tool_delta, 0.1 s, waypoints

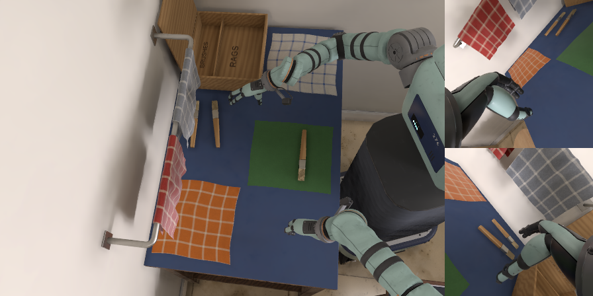R -32 1224 670, -26 97 -2, -96 -26 -5, 81, tips 13 -11 103, 18 89 104, 3 90 105. L 117 1171 226, 0 100 0, 99 0 -15, 32, tips 13 -17 105, 18 -61 105, 3 -62 106. Base. Camera 1364, -8 92 38, 100 9 0

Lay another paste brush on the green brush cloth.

R500501502500500499500t500503501i500497501m500497500 L500501500500500500501t500500500i500501500m500499500 B500500500
